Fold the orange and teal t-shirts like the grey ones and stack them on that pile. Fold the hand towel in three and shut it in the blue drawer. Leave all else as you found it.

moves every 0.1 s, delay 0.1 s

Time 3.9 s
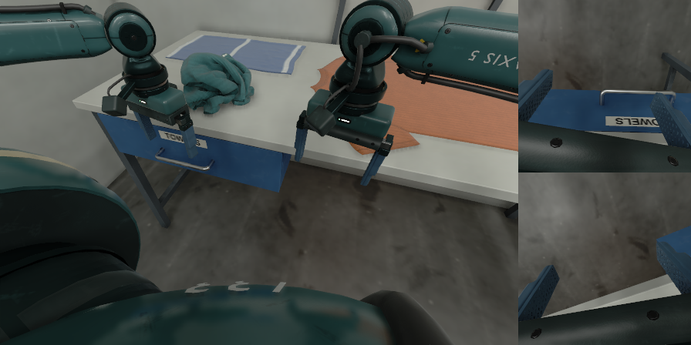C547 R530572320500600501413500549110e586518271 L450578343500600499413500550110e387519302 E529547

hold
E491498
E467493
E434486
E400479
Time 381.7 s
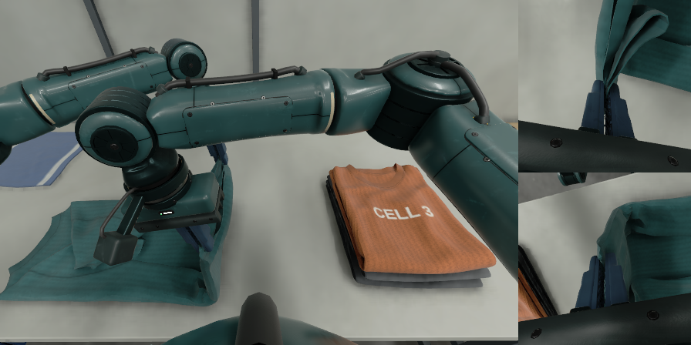C542 R477580296520598500402520500004e539526308 L476581348520598500402520500004e407535302 E500542

R509500499 L509500500 B500509500
R510500500 L510500500 B500510500
R511500500 L512500500 B500511500
R512500500 L512500500500500499500 B500512500
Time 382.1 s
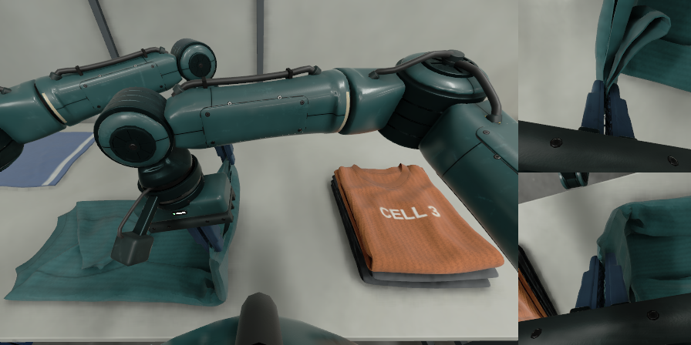C542 R481581296520598500402520500004e543526308 L480581348520598500402520500004e410535304 E500542

R513500500 L512500500 B500512501
R513500500 L513500500 B500513501
R514500500 L514500500 B500514500
R515500500 L515500499 B500515500
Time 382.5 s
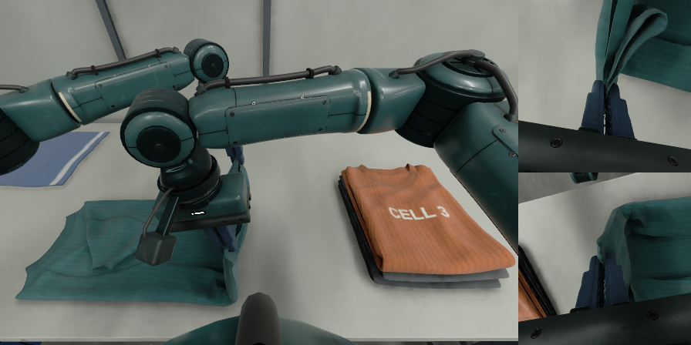C542 R486581296520598500402520499004e549526309 L486581348521598500402521500004e414535305 E500542

R515500500 L515500500 B500515500
R515500500 L516500500 B500515500
R516500500 L516500500 B500516500
R517500500 L516500500 B500516500
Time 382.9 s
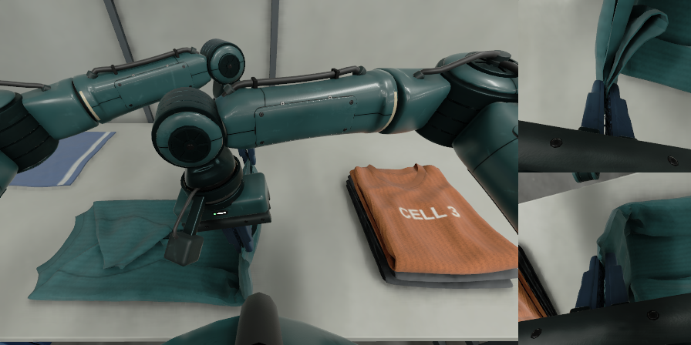C542 R493581296520598500402520500004e555526309 L493581348521598500402521500004e420535307 E500542

R517499500 L516499500e513497503 B500517500
R517499500 L517499500e514496503 B500517501
R517500500 L518500500e516496503 B500517501
R517501500e517498497 L517501500 B500517500
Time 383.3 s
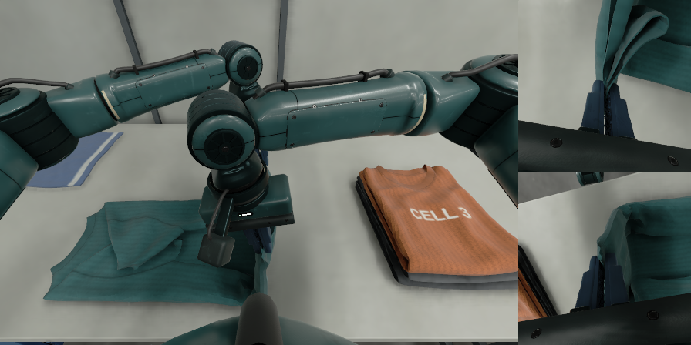C542 R500581296520598500402520500004e563527309 L500582348521598500402521500004e426535308 E500542

R517500500 L517500499 B500517500
R517499500 L517499499 B500518500
R518500500 L518499500 B500518500
R517500500 L517500500 B500517500
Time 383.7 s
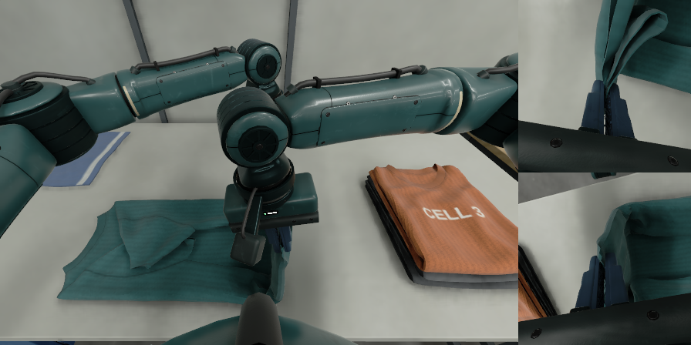C542 R508580296520598500402520499004e571526308 L507581348521598500402521500004e433534309 E500542

R517500500 L517500500 B500517500
R517500500 L517500500501500500500 B500517500
R517500500 L517500500 B500517501
R516500500 L516500500 B500516501
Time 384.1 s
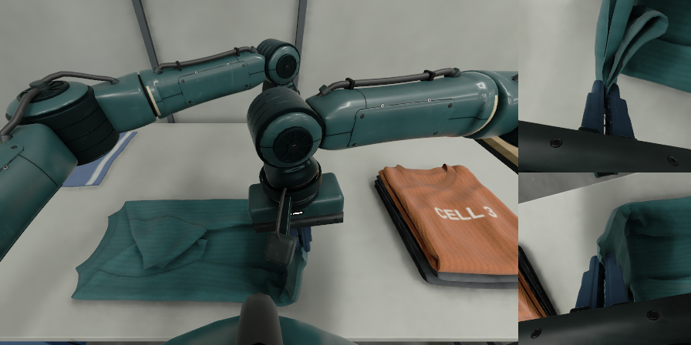C542 R515581296520598500402520500004e578526306 L515581348521598500402521500004e440534310 E500542

R516500500 L516500500 B500516500
R516500500 L516500500 B500515500
R515500500 L515500499 B500515500
R514500500 L514499499 B501514500
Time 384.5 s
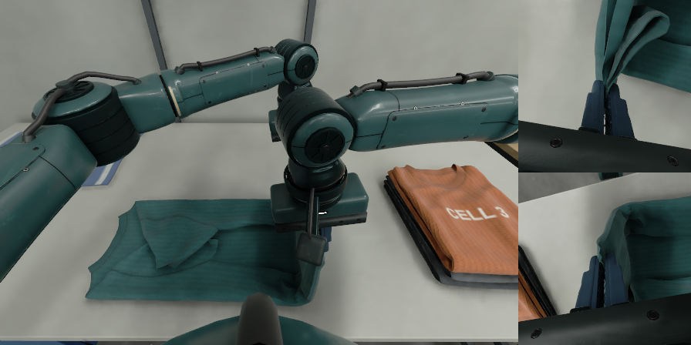C542 R522581296520598500402520500004e585527303 L522581348521598500402521500004e447534310 E500542

R513500500 L514499500 B501514500
R513500501 L513500501 B500513500
R513500500 L513500500 B500513500
R512499499501500499500 L512500499 B500512500
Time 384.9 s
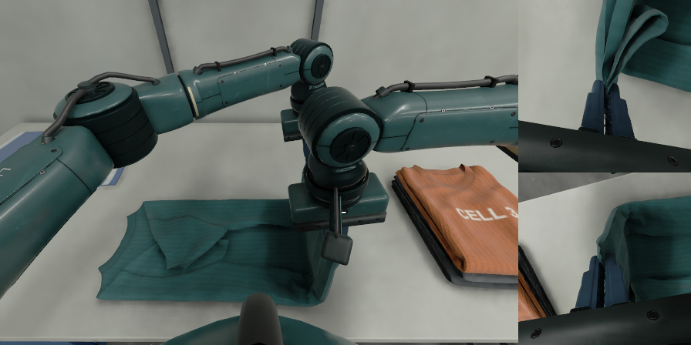C542 R528581296520598499402520499004e591527300 L527581348521598500402521500004e453534309 E500542

R511500500 L511500500 B500511501
R510500501 L510500500 B500510501
R509500500 L509500500 B500509500
R508500500 L508500500 B500508500
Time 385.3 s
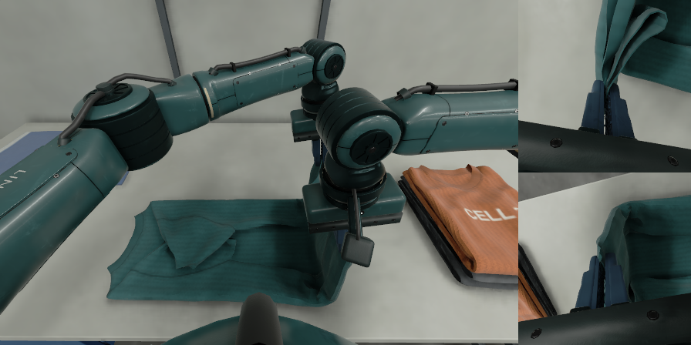C542 R532581296521598500402521500004e596528298 L532581348521598500402521500004e458534308 E500542

R508500500 L507500500 B500507500
R507500500 L507500500 B500507500
R505500500 L506500500 B500506500
R504500500 L504499500 B500505500
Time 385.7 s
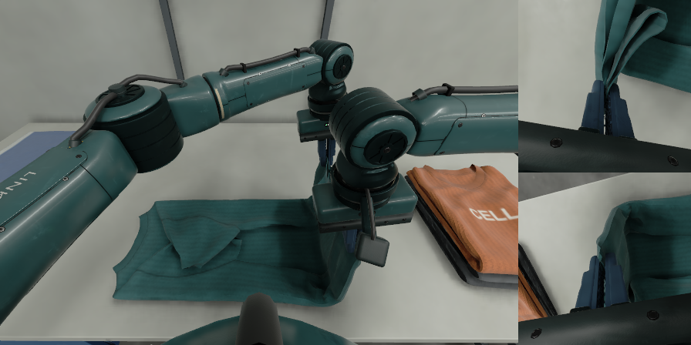C542 R535581296521598500402521500004e599528296 L535581348521598500402521500004e462534307 E500542

R504500500 L503499500 B500503500
L502500500 B500502500
R501500500 L502500500
hold
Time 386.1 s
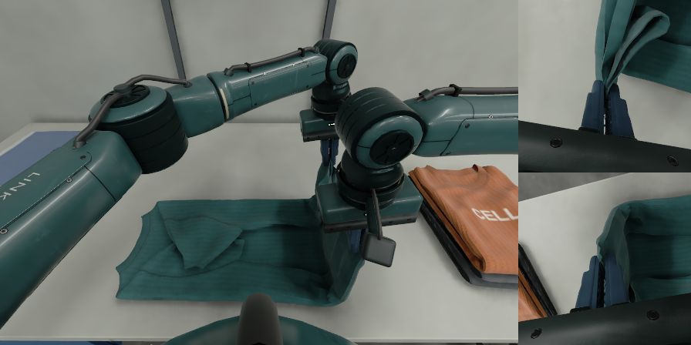C542 R537581296521598500402521500004e600528295 L536581348521598500402521500004e463534306 E500542

hold
hold
hold
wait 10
R488492500500500498500e485482507 L488492500500500498500
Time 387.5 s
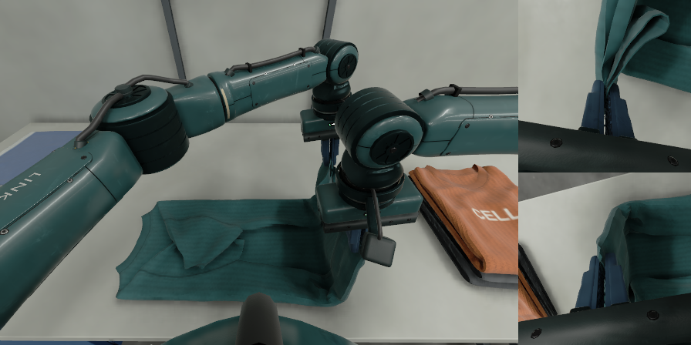C542 R537581296521598500402521500004e600528295 L536581348521598500402521500004e463534306 E500542

R476483499500500496500e468466513 L476483500500500496500
R469479499500501495500e461463513 L470479500499500495500
R470480499500501495500e461471511 L471480499499501495500
R472480500500500495500e462471507 L473480500499501495500
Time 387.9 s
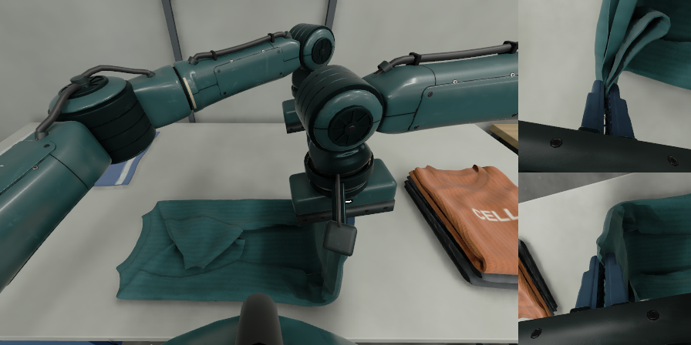C542 R527574296526596500404526500004e590517299 L527574347526597500403526500004e452532309 E500542

R472480500500500496500e463470502 L473480500500501495500
R473485499500500496500 L473484500500500495500
R475490499500500495500 L475490500499500495500
R476492500500500495500e466487501 L477493501499500496500
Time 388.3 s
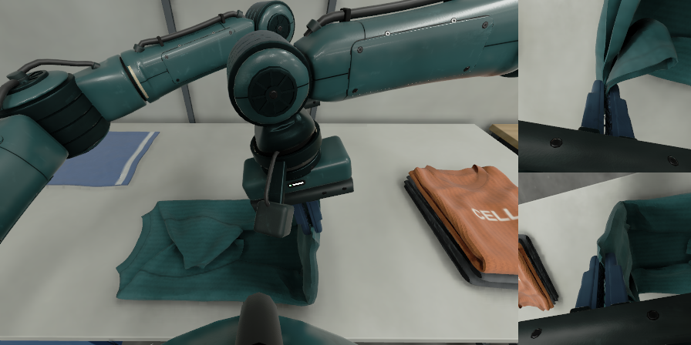C542 R515567296533594500406533500004e573506301 L515566347533594500406533500004e437531310 E500542

R476493501500500496500e466483496 L476494500499500496500
R476499500500500496500e466489497 L476499500500500495500
R475506500500500495500 L476506500500500495500
R475509501500500495500 L475509501499500495500
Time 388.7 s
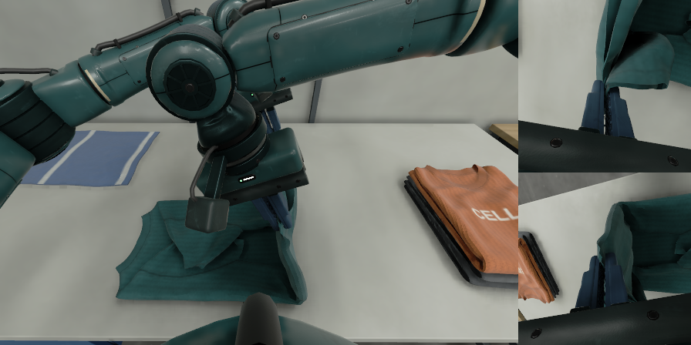C542 R504565296539592500408539500004e558501301 L505565347539592500408539500004e425533308 E500542

R475511500500500496500 L475511501499501495500
R474516500500500496500 L474516500500501495500
R472522500500500495500 L472522500500500495500
R471525500500500495500 L471525501499500495500
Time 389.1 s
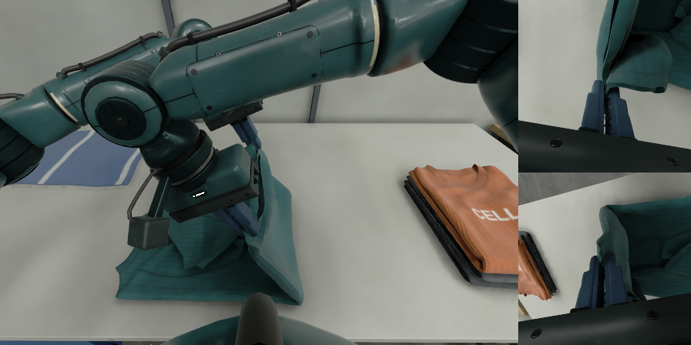C542 R493571296546589499411546500004e543504301 L493571347546589500411546501004e413540305 E500542

R473524500500500496500 L473524501499500496500e475514487
R484515500 L484515500
L495505499500500499500
hold
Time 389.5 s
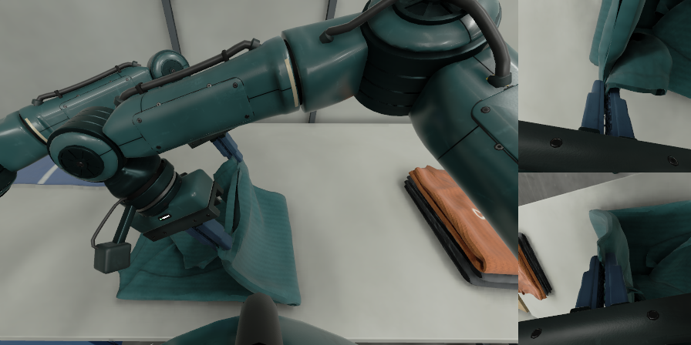C542 R484579296550586499414550500004e529511300 L485579347550587499413550500004e403546300 E500542

R500500500
hold
R500500500
hold
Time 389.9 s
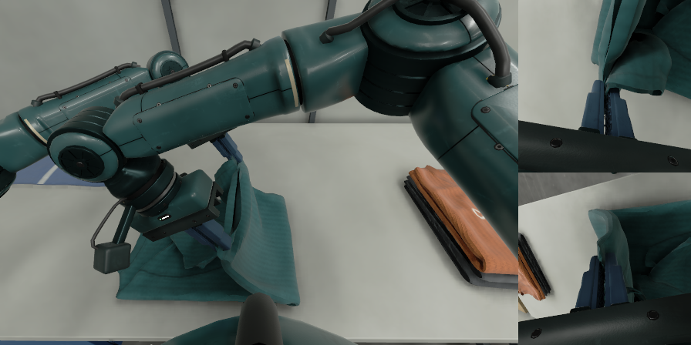C542 R484579296550587499413550501004e529511300 L484579347550587499413550500004e403546300 E500542

hold
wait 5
R501500500
R502500500 L501500501 B500501500
R503500500 L503500501 B500503500
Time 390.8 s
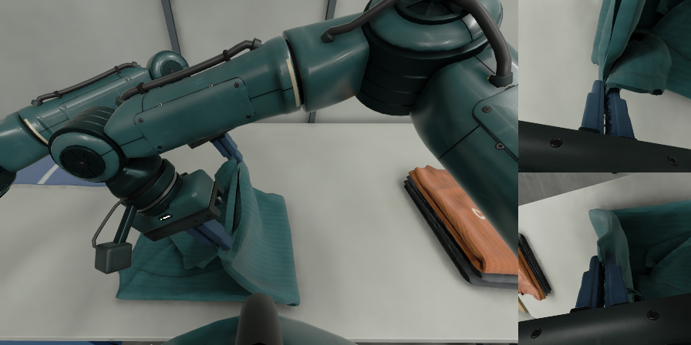C542 R484579296550587499413550500004e529511301 L484579347550587499413550500004e403546300 E500542

R503500500 L504500500 B500504500
R504500500 L504500500 B500505500
R506500501 L505500500 B500505500
R507500501 L507500500 B500506500
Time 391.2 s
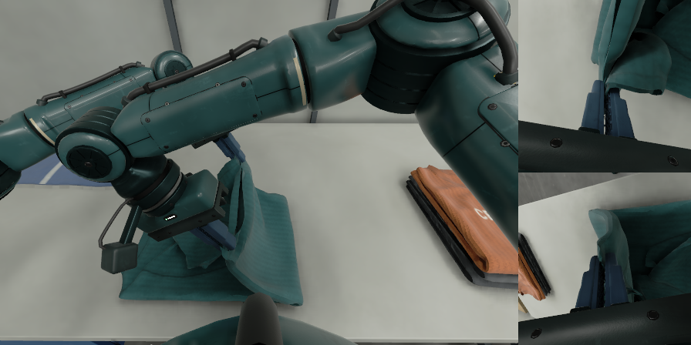C542 R486579296550587499413550500004e531511301 L486579348550587499413550500004e404546300 E500542

R507500500 L508500500 B499507500
R508499500 L508500500 B499509499
R509499500 L509500500 B500510499
R510500500 L510500500 B500510500
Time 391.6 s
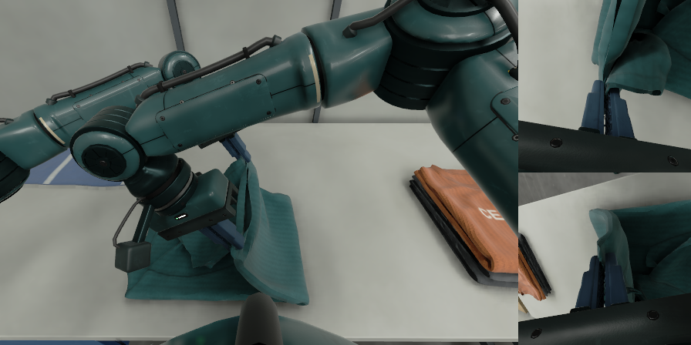C542 R489579296550587499413550500004e534510302 L490579348550587499413550500004e407546302 E500542

R511500501500500499500 L511500501 B500511500
R512500500e509495500 L512499500 B500512500
R512500500 L512500500 B499512500
R513500501 L513500501 B499513500
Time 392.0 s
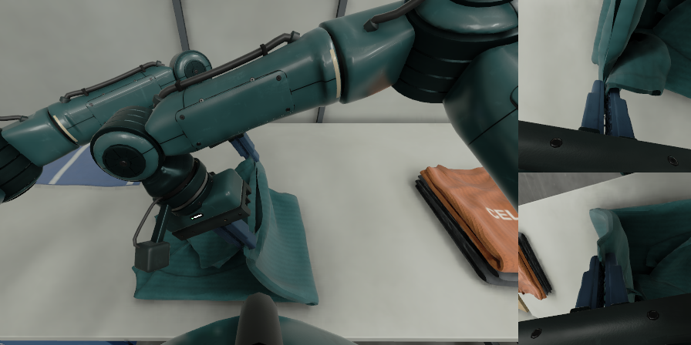C542 R494579296550586500414550500004e538509302 L495579348550587499413550500004e410546303 E500542

R514500501 L514500501 B500514499
R514500501 L514500500 B500515499
R515500501 L514500500 B499515500
R516499500 L516499500501500499500 B499515500
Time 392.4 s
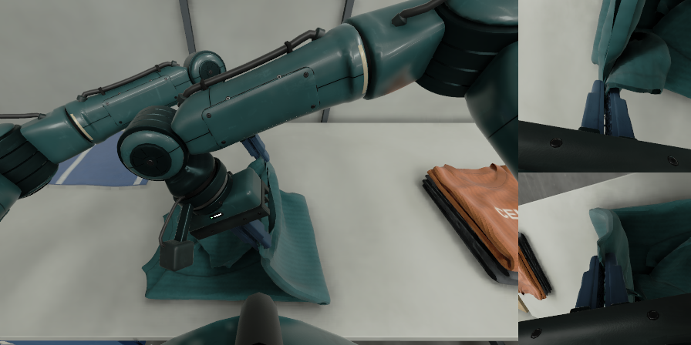C542 R500579297550587499413550500004e544508303 L500579348550587499413550500004e415546305 E500542

R516499500 L516499500 B500516500
R516500501 L516500501 B500516499
R516501501 L516500501 B499517499
R517500500 L517500500 B499517500
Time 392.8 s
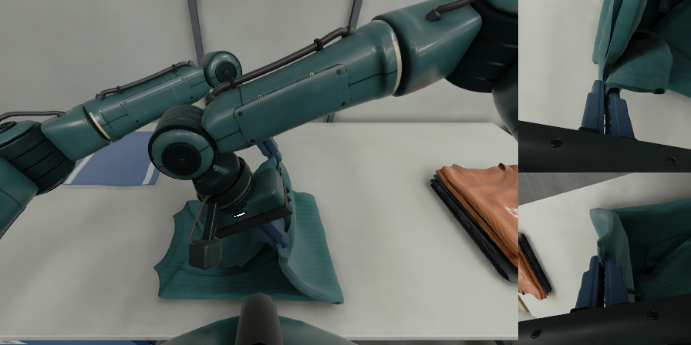C542 R507579297550586499414550500004e550507303 L507579348550586500414550500004e420545307 E500542

R517499500 L517499500e514494504 B499517500
R516500501 L517500501e513494503 B500517500
R517500501 L517500501e514496503 B500517499
R517500501 L517500500e516500503 B500517499
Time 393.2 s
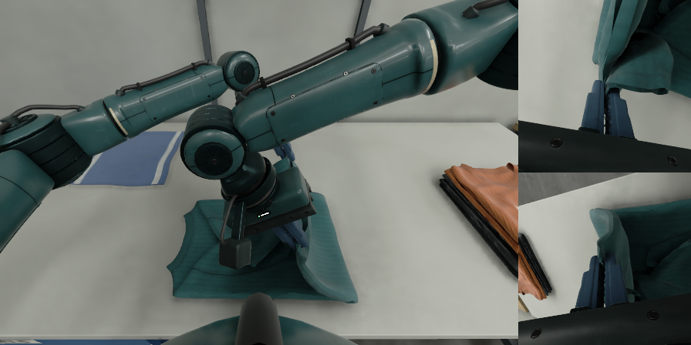C542 R514579297550587499413550500004e557507303 L515579349550586500414550500004e426544308 E500542

R518500501 L517500500 B499518500
R517500500 L517500500 B499518500
R516500500 L516500501 B499517500
R517499501500499500500 L517500501 B500516499
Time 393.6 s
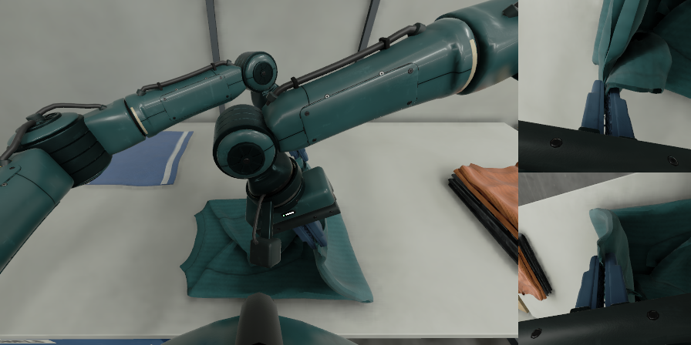C542 R522579297550586499414550500004e565506303 L522579349550586499414550500004e433544309 E500542

R517499501e516496495 L517500500 B500516499
R516500501 L516499500 B499517499
R515500500 L515499501501499500500 B499516500
R515500500 L515499501 B499515500
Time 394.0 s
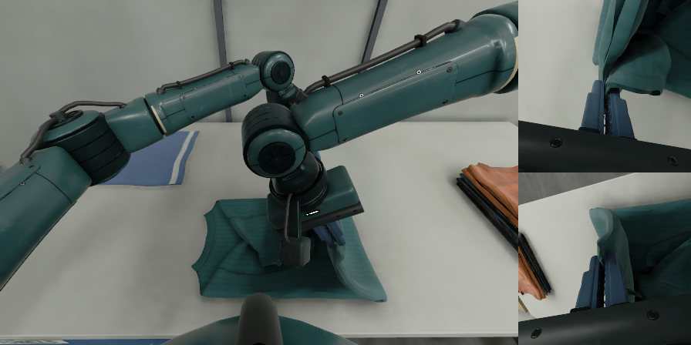C542 R529579298550587500413550500004e572505301 L529579349550586499414550500004e440543310 E500542

R516500501 L516500500 B500515500
R515500501 L514500500 B500515500
R513500501 L513500501 B500514500
R512500501 L513500501 B499513499
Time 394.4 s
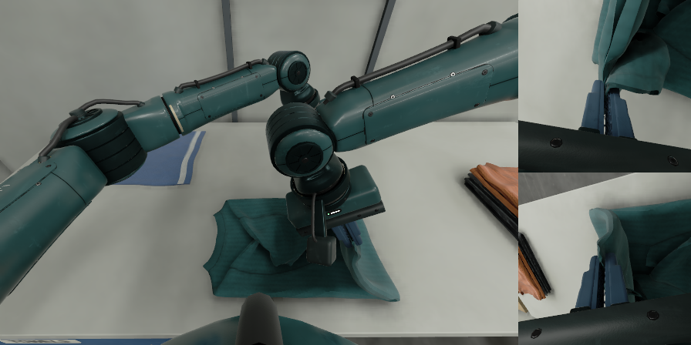C542 R535579298550587500413550500004e578505299 L535579349550587500413550500004e446543310 E500542

R513500500 L513500500 B499512499
R512499500 L511500500 B500511500
R510499501 L510500500 B500511500
R509500501 L509500501 B500510500
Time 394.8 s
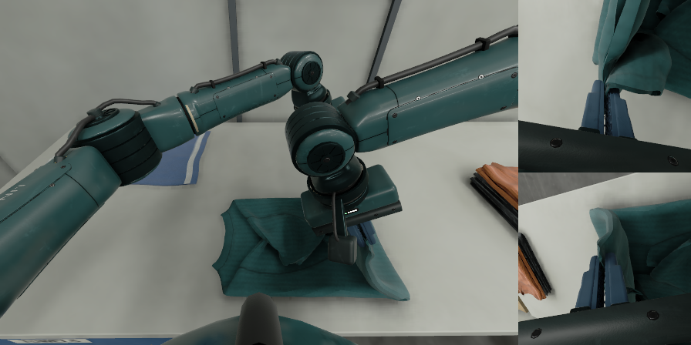C542 R541579298550587500413550500004e584506297 L540579350550587500413550500004e452542309 E500542

R509500500 L509499500 B499509500
R509500500 L508499500 B500508500
R507500500 L508500500 B500508499
R506500500 L506500501 B500507499
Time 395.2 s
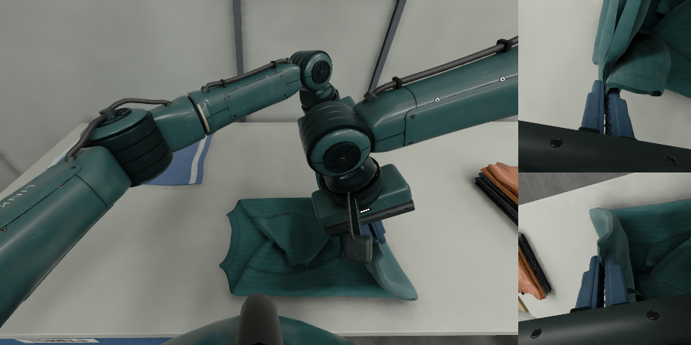C542 R544579298550587500413550500004e587506295 L544579350550587500413550500004e456542308 E500542

R505500500 L505500500 B499505500
R504500500 L505500499 B500504500
R503500500 L504500500 B500503500
R502500501 B500502500
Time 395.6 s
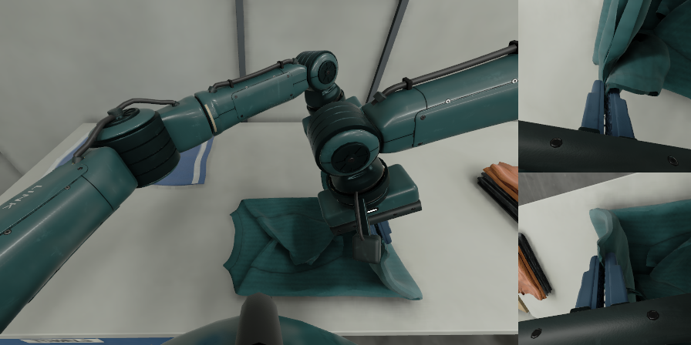C542 R546579298550587500413550500004e589506294 L546579350550587500413550500004e458541308 E500542

L501500501
R501500500
hold
hold
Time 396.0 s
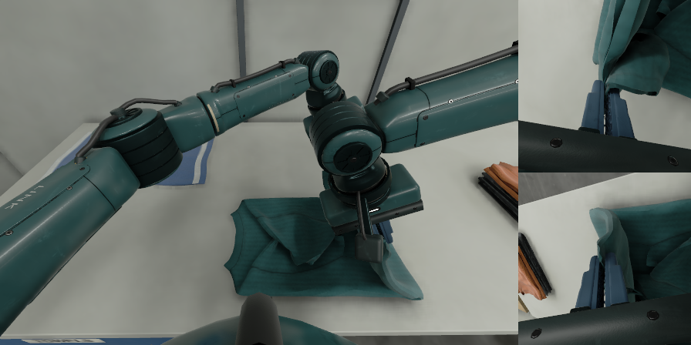C542 R547579299550587500413550500004e590506294 L547579350550587500413550500004e459541308 E500542

hold
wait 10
R483503500500500498500 L483503500500500498500
R466506500500500497500 L466506500500500497500
R457507501500500496500 L456507502499500496500
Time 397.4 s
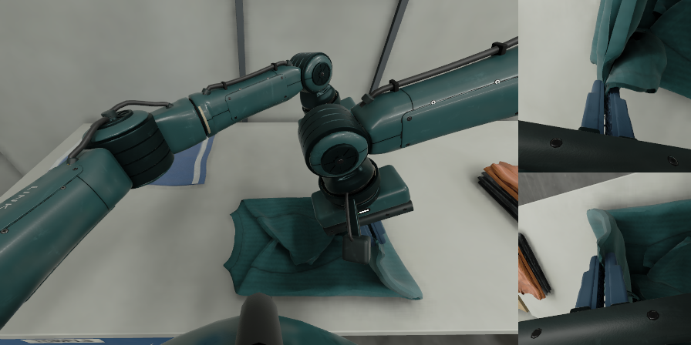C542 R542580299551586500414551500004e586506296 L542580350551586501414551500004e455542308 E500542

R459508500500500496500 L459508501499501496500
R463514500501500497500 L463514500499501496500
R464521500500500496500 L465521500500500496500e460517495
R465525500500500496500 L465525501500500495500
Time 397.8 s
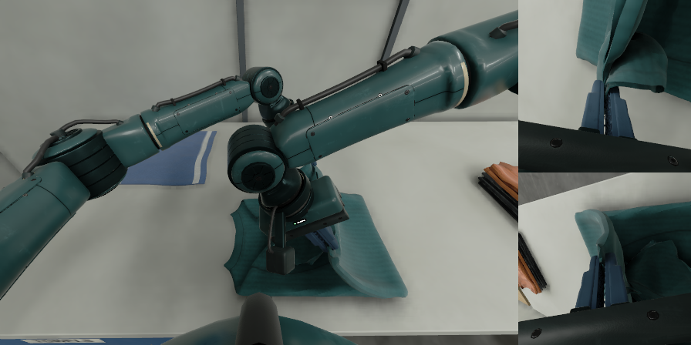C542 R525585299556583500417556500004e565509304 L525585350556583500417556500004e436550309 E500542

R468523499500500496500 L468524500499501495500
R480514499 L480514500
R493505500
L501500500
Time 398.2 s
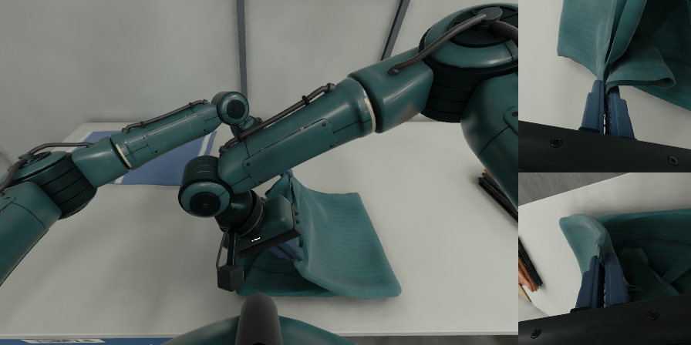C542 R514593298560580500420560500004e548516307 L514593350560580500420560500004e423557306 E500542

hold
hold
hold
hold
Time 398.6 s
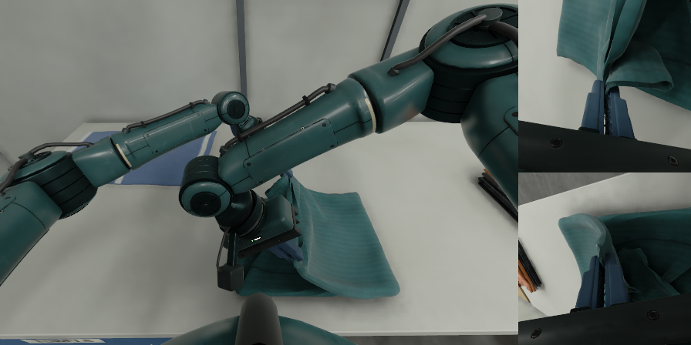C542 R514593299560580500420560500004e548517307 L514593350560580500420560500004e423557306 E500542

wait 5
R497504502500500499500 L496504502504505499500
R493509505 L492509505508511499500
R491511506 L491511506510513499500
R491510506 L491511506510513500500
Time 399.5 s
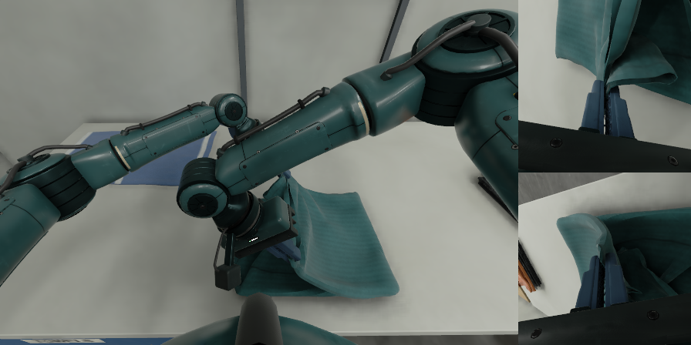C542 R513595300561580500420561500004e546518307 L513595351560580500421560510004e422558305 E500542

R491510506 L492510506510513500500
R491511506 L492510506510513499500
R491511505500500499500 L491510506510513499500
R491510505 L491510506510513500500
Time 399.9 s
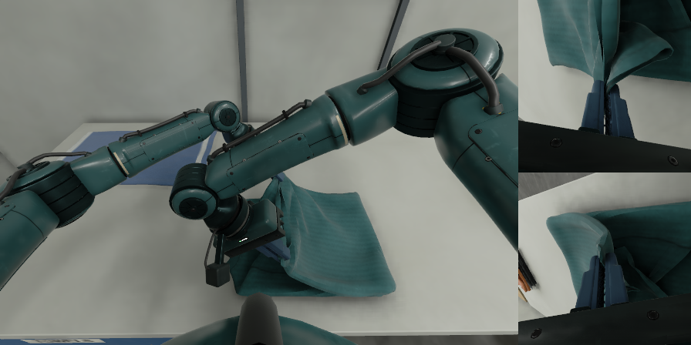C542 R509599302561579500421561500004e542522307 L509599354561579500425557534004e420561304 E500542

R492510506e489506499 L492510506509513500500
R493510506e488503498 L492510505509512500500
R495506503e493503499 L495506503506508500500
hold
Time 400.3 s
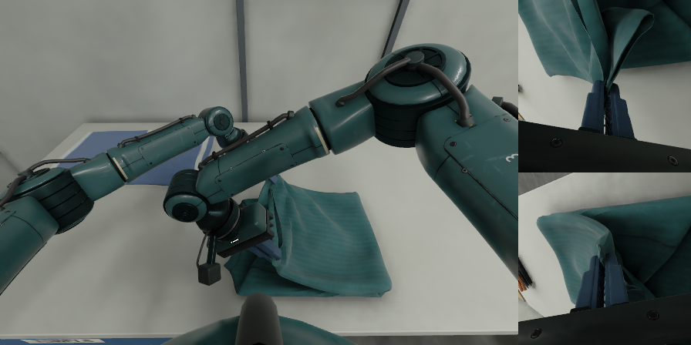C542 R505604305561579499421561500004e537525307 L505604356561579500434551555004e420563303 E500542

R500500500
hold
hold
hold
hold
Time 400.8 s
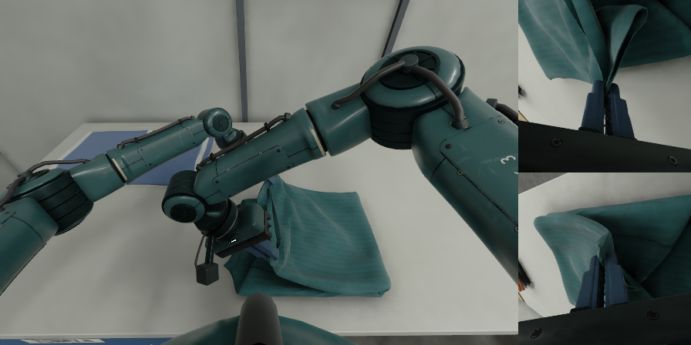C542 R505604305561579500421561500004e537525307 L505604356561579500435550557004e420563303 E500542

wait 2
R500501493500500498500 L499502493496496499500
R499503485500500497500 L497504485492491498500
R499504481500499497500 L496504481491488497500
R499505483500500498500 L496505483491488497500e483504492
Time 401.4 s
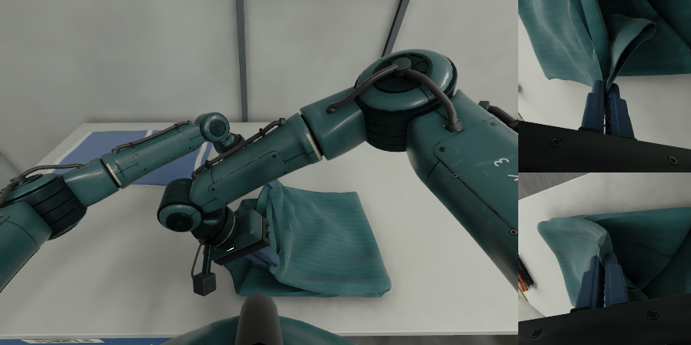C542 R505605301563577500423563500004e535526307 L504605352563578500431555547004e417564302 E500542

R497508490500500498500 L495508490490488498500
R494511496 L493512496489488498500
R492513499500500499500 L492514499489488499500
R493513500500500499500 L492513501490488499500
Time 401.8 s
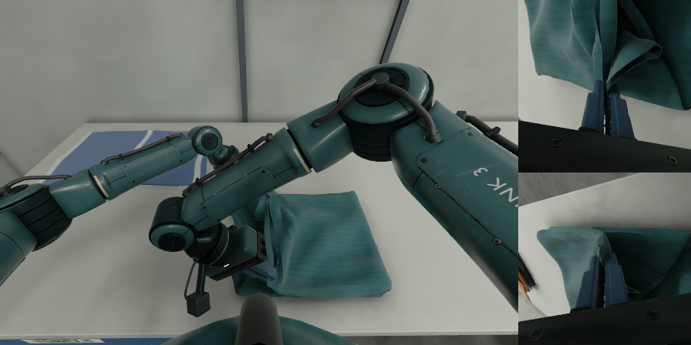C542 R503609297565576500424565500004e532529306 L501609348565576500426563525004e412567299 E500542

R494513501 L494512501491490499500
R495513502500500499500 L494513502493492498500
R495513501 L495513502494492499500
R496512501500500499500 L495512501494493499500
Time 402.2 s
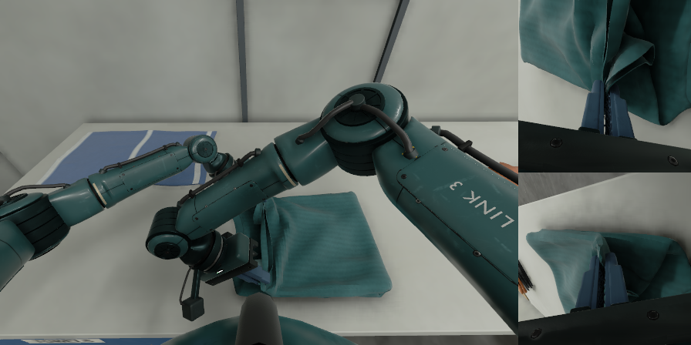C542 R500615297566575500425566500004e528534305 L499615349566575500425566507004e410570297 E500542

R497507501 L497507501
R499502501 L499502501499498500500
hold
hold
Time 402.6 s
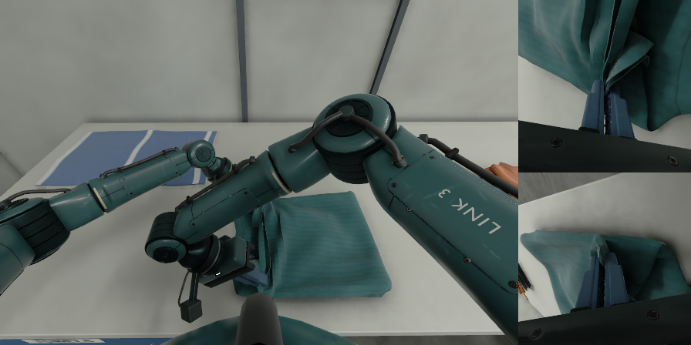C542 R499617298567575500425567499004e526536305 L498617349567574500426567500004e410571296 E500542

hold
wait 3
R497502501501500496500 L498503500499500497500
R494505501500500493500e487514494 L496505501499500494500e499504498
R493506501500500493500e486518494 L494506501500500492500e494509493
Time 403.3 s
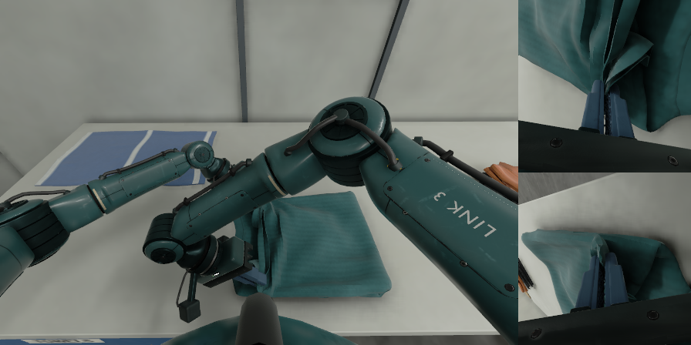C542 R499618298569572500428569500004e524537304 L497618349569573500427569500004e410572296 E500542

R494505501500500494500e489515494 L494505501500500493500
R496503500500499496500e493511496
Re496504498
L500500500
